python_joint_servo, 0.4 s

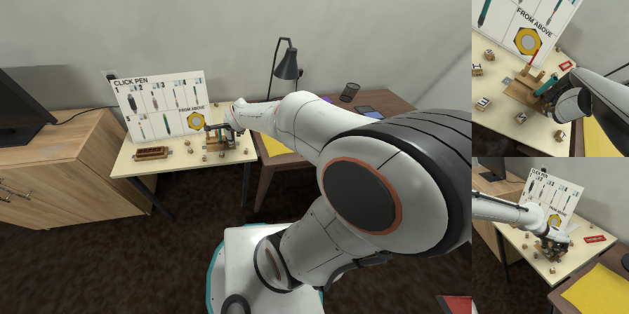R joints -16 -3 126 -27 26 23, 558 136 37, -1 0 -100, 100 6 -1, 6, tips 22 56 177, 34 84 178, 9 83 178, -14 57 93, -30 55 84. Torso joints 305. Base. Camera 16 151 605, 62 -5 -78, -7 -100 0
arm.servo_j([-0.281, -0.060, 2.207, -0.464, 0.451, 0.393])
arm.gripper.move(0.006)
arm.move_thumb(0.022, 0.056, 0.177)
arm.move_index(0.034, 0.084, 0.178)
arm.move_middle(0.009, 0.083, 0.178)
arm.move_ring(-0.014, 0.057, 0.093)
arm.move_little(-0.030, 0.055, 0.084)
torso.move(0.305)
base.move(0.000, 0.000, 0.000)

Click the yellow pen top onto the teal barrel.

arm.servo_j([-0.282, -0.138, 2.097, -0.414, 0.664, 0.218])
arm.gripper.move(0.000)
arm.move_thumb(0.022, 0.065, 0.173)
arm.move_index(0.033, 0.079, 0.177)
arm.move_middle(0.009, 0.079, 0.177)
arm.move_ring(-0.014, 0.057, 0.086)
arm.move_little(-0.029, 0.057, 0.077)
